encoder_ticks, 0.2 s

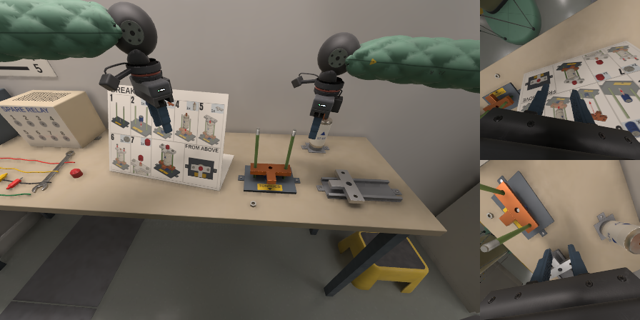R joints 118 62 -104 126 -74 91 2, 601 -280 164, 0 1 -100, 86 -51 -1, 32. L joints 122 49 -103 124 113 -88 23, 597 163 213, 0 0 -100, 76 65 0, 42. Torso joints 484. Camera 145 -8 453, 76 -7 -64, -9 -100 0
3387,2756,860,3477,1208,3080,2073,32,3433,2607,873,3456,3331,1048,2306,42,484

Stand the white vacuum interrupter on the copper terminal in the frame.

3396,2758,851,3404,1206,3100,1999,32,3433,2607,873,3456,3331,1048,2307,42,484
